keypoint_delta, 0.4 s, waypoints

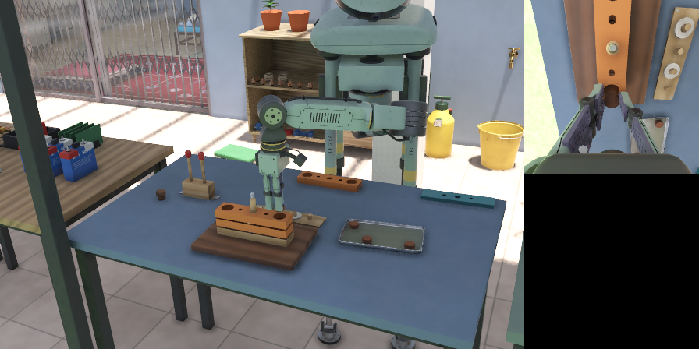R -1 683 1325, 0 100 0, 41 -1 91, 24. Base. Camera 826, -2 42 91, 100 6 0

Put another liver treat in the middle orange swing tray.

R501507500500501504496501496 B500500500
